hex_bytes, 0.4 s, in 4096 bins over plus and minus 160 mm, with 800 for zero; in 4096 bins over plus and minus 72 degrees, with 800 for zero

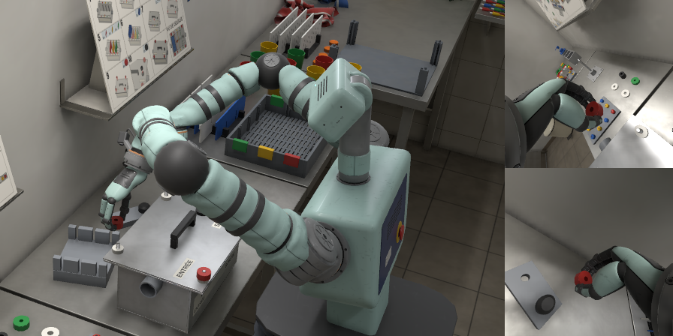R -170 1164 1792, 0 100 -1, -76 0 65, 21, tips 13 21 104, 20 55 105, 6 56 105. L -166 1002 1372, -1 100 -1, 51 1 86, 22, tips 12 -22 104, 20 -57 105, 5 -56 105. Base. Camera 1256, 6 53 85, 99 -11 0

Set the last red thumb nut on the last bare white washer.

83D7EB7F57FF7FA801EBB8008008008008008008008008007F17B28107F9802800E9D8008008008008008008008008007FF80D801
